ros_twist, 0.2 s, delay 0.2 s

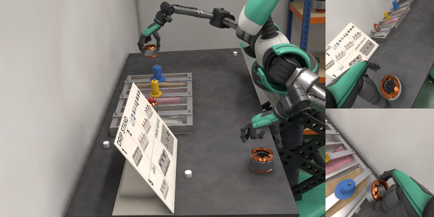R 623 -291 188, 1 -1 -100, 98 22 1, 61, tips 16 10 125, 24 86 126, 7 86 125, -10 43 56, -22 42 51. L 239 514 108, 1 0 -100, -87 49 -1, 96, tips 15 12 123, 24 -104 125, 6 -106 125, -10 -41 66, -22 -39 60. Base. Camera 539 1632 845, 2 -89 -46, -100 1 -7

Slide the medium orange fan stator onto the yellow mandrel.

right_twist: {linear: {x: -0.014, y: 0.153, z: 0.002}, angular: {x: -0.01, y: -0.04, z: 0.07}}
right_gripper: {position: 0.046}
right_thumb: {thumb_x: 0.000, thumb_y: 0.000, thumb_z: 0.000}
right_index: {index_x: 0.000, index_y: 0.000, index_z: 0.000}
right_middle: {middle_x: 0.000, middle_y: 0.000, middle_z: 0.000}
right_ring: {ring_x: 0.000, ring_y: 0.000, ring_z: 0.000}
right_little: {little_x: 0.000, little_y: 0.000, little_z: 0.000}
left_twist: {linear: {x: 0.000, y: 0.000, z: 0.000}, angular: {x: 0.00, y: 0.00, z: 0.00}}
left_gripper: {position: 0.096}
left_thumb: {thumb_x: 0.000, thumb_y: 0.000, thumb_z: 0.000}
left_index: {index_x: 0.000, index_y: 0.000, index_z: 0.000}
left_middle: {middle_x: 0.000, middle_y: 0.000, middle_z: 0.000}
left_ring: {ring_x: 0.000, ring_y: 0.000, ring_z: 0.000}
left_little: {little_x: 0.000, little_y: 0.000, little_z: 0.000}
cmd_vel: {linear: {x: 0.000, y: 0.000}, angular: {z: 0.00}}
